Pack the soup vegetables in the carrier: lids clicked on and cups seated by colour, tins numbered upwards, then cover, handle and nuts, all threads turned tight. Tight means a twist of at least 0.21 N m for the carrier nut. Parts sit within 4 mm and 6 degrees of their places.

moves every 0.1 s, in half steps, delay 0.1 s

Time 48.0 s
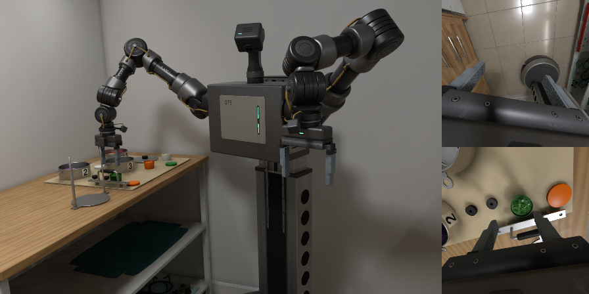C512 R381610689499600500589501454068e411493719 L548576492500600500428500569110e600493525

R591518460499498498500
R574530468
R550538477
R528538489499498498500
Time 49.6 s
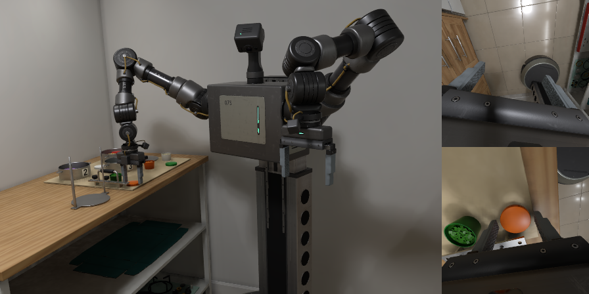C512 R403628678500600500590500456068e401504709 L548576492500600500428500569110e600493525

hold
R500500500500500500477
hold
R500502500
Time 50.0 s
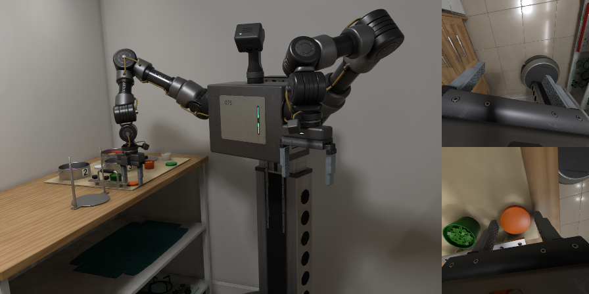C512 R403628678500600500590500456061e400504709 L548576492500600500428500569110e600493525

hold
hold
hold
R500486500
R501470502
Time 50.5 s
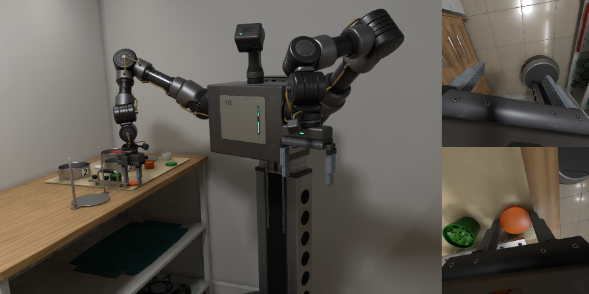C512 R403628678500600500590500456057e400504709 L548576492500600500428500569110e600493525

R502454514
R505450534500502500500e540456541
R506462564e546468566
R507478591500502500500e551480586
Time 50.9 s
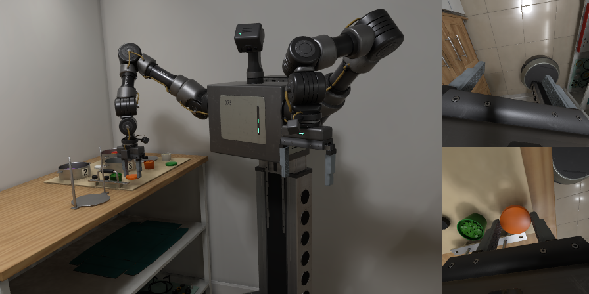C512 R403620681500600500590500456057e406498714 L548576492500600500428500569110e600493525

R509488607500504500500
R510488611
R511486615502504499500
R511486613
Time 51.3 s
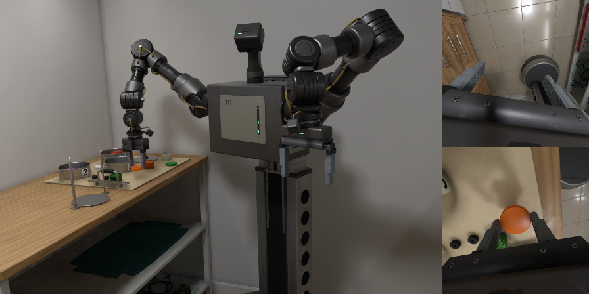C512 R405617701500600499589500454057e418494733 L548576492500600500428500569110e600493525

R511486613502504499500
R511488613502504499500e562476533
R510488609502504499500
R509488599
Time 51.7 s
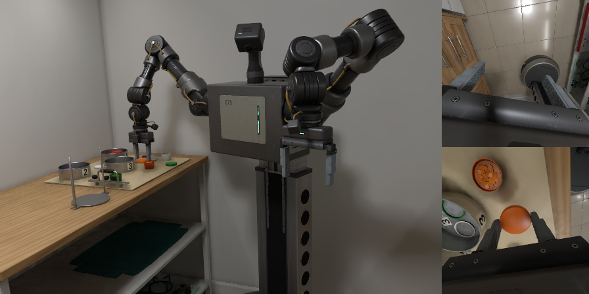C512 R407614725500600499588500452057e433490744 L548576492500600500428500569110e600493525

R507490573500502500500
R504494548500502500500
R502498522
R500500506
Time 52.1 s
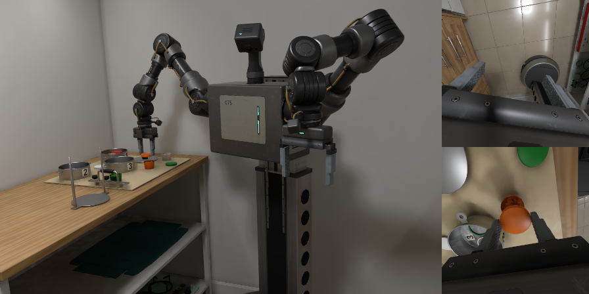C512 R409612741500600499587500450057e441488748 L548576492500600500428500569110e600493525

hold
hold
R503514503500506500500
R504528507500510500500
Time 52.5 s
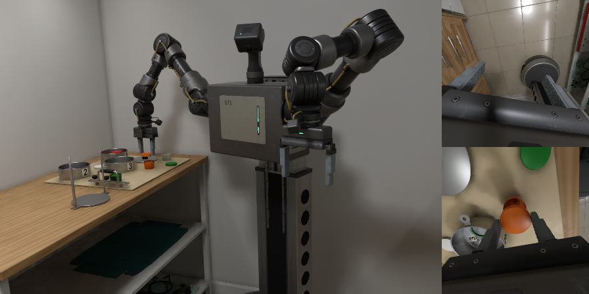C512 R409612742500600500587500450057e441488748 L548576492500600500428500569110e600493525

R504538507500510500500
R502538506500508500500
R501532504
R501524502
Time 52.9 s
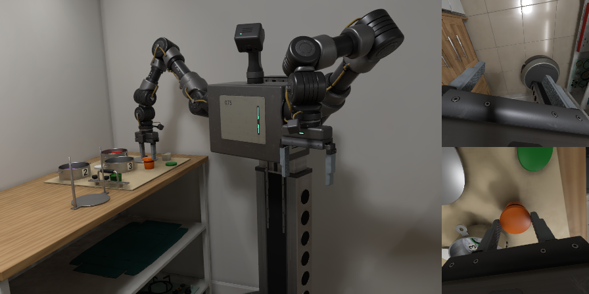C512 R409619743500600499583500445057e438493751 L548576492500600500428500569110e600493525

R500520500502500501500
R500520500
R500518500
hold
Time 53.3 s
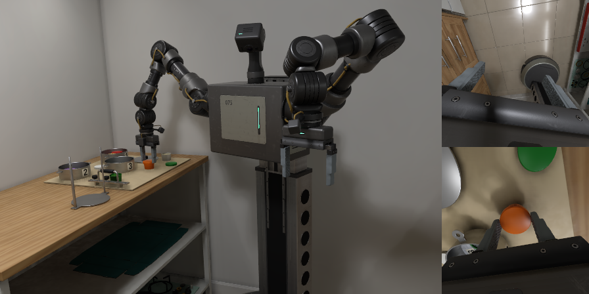C512 R410622743499600501583501444057e436496752 L549576491500600500428500569110e600493525

hold
R500502500
R498486499
R489454497
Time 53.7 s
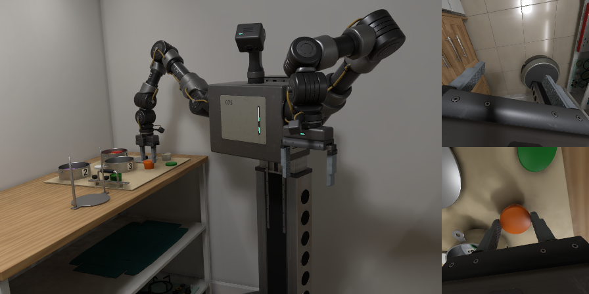C512 R410622743499600500583501444057e436496752 L548577492500600500428500569110e600493525

R478424495
R463418491
R443436486
R417464482
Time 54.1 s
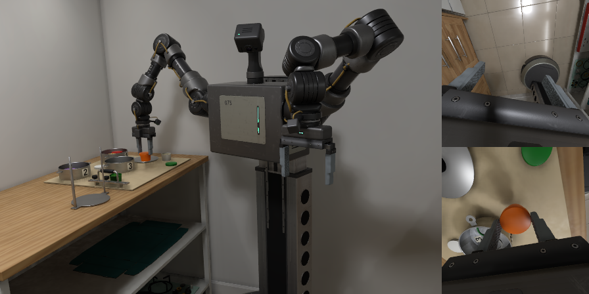C512 R405609742500600500583501444057e441487747 L548576492500600500428500569110e600493525

R398488481
R392500481e433526472
R391500479e430530469
R394500476e434534468
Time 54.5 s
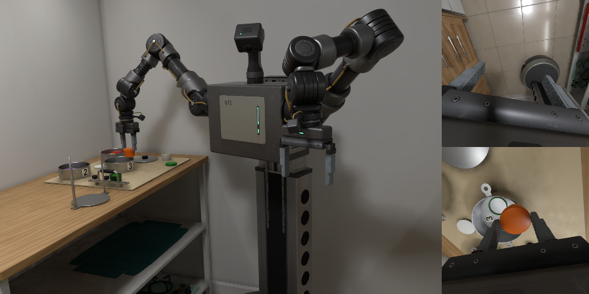C512 R386605739500600500583500444057e431489741 L548576492500600500428500569110e600493525

R392500474e433540466
R393500478e436540461
R393500478e435542455
R393500478e434546447
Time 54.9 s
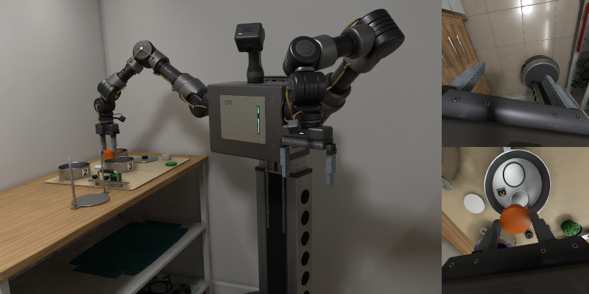C512 R363605734500600500583500444057e417497734 L548576492500600500428500569110e600493525

R395500478
R402500480
R412498481
R437500488
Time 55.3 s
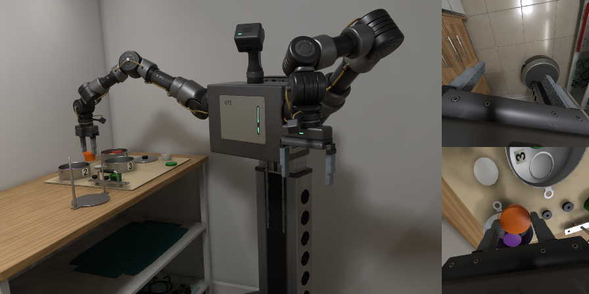C512 R341605729500600500583500444057e403507722 L548576492500600500428500569110e600493525

R459500492
R481500497
hold
hold
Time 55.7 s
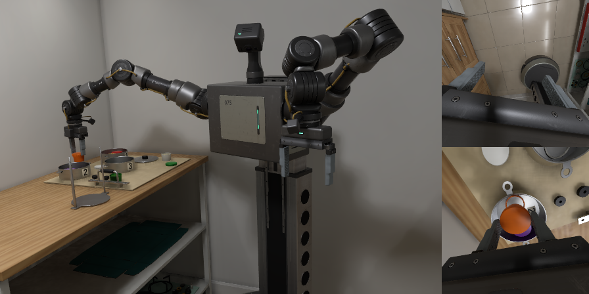C512 R332605727500600500583500444057e398514715 L548576492500600500428500569110e600493525

hold
hold
R500512500
R500526500499500498500
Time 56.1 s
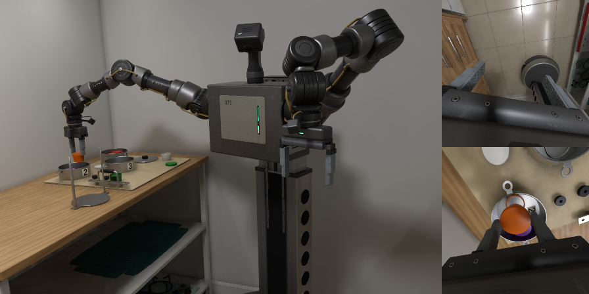C512 R332605727500600500583500444057e398514716 L548576492500600500428500569110e600493525

R501546502
R501560502
R501556502
R500538500
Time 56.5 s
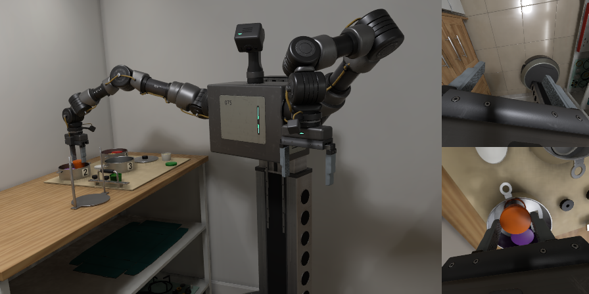C512 R332615727501600500583499444057e396520716 L548576492500600500428500569110e600493525

R500524500
R502516499
R502510499
R500504500
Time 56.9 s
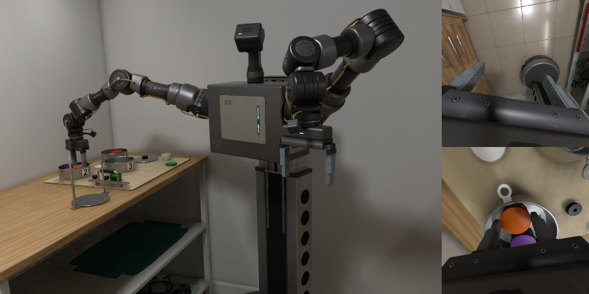C512 R332621727500600500583500444057e394524716 L548576492500600500428500569110e600493525

hold
hold
R500502500500500500510
R500502500500500500508
hold
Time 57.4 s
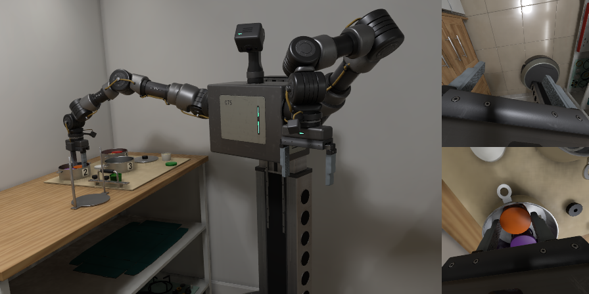C512 R332621727500600500583500444059e394524716 L548576492500600500428500569110e600493525

hold
R500490500
R500476500
R501460502
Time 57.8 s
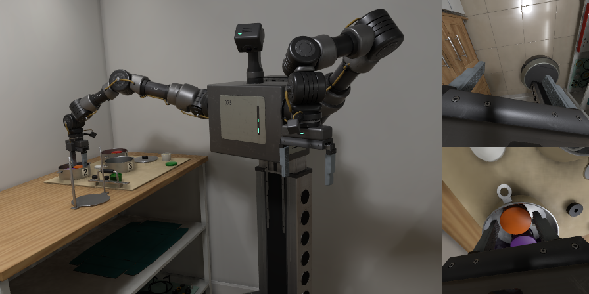C512 R332620727501600500583500444065e395524716 L548576492500600500428500569110e600493525

R506446507500504500500
R511450518500510500500
R519470532500518500500
R525490547500526500503
